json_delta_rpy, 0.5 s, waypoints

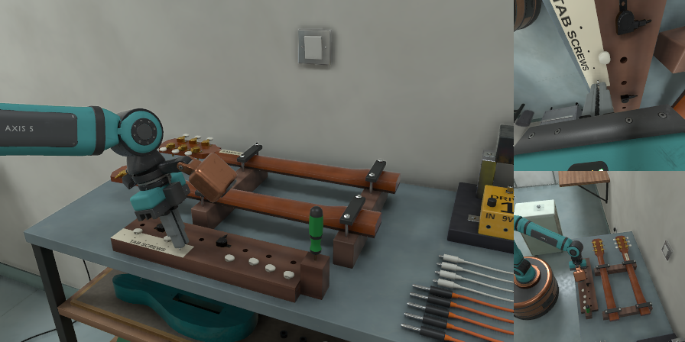R 569 -386 55, -2 -32 -95, 100 -5 -1, 3. Base. Camera -72 -845 555, 83 37 -42, 39 -92 -4

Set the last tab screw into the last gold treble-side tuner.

{"arm": {"position": {"x": 52.5, "y": 50.8, "z": 51.1}, "rotation": {"roll": 0.2, "pitch": -1.0, "yaw": -0.1}, "grip": 0.00}, "base": {"forward": -0.2, "left": 0.0, "turn_left": 0.0}}
